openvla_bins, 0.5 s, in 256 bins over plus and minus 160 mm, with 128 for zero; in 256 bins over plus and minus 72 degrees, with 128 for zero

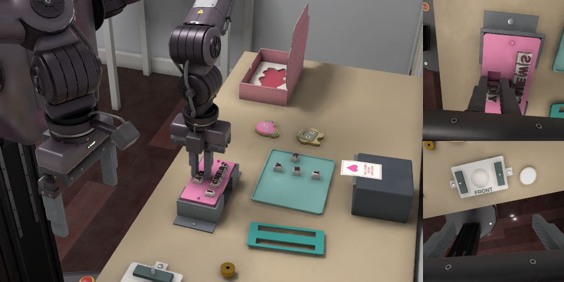R -179 86 827, 0 82 57, -43 52 -74, 110. L -21 63 1193, 0 82 57, 95 18 -26, 17. Base. Camera 795, 0 -82 -57

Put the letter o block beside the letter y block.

128 128 128 128 128 128 255 128 128 128 128 128 128 62 128 128 128
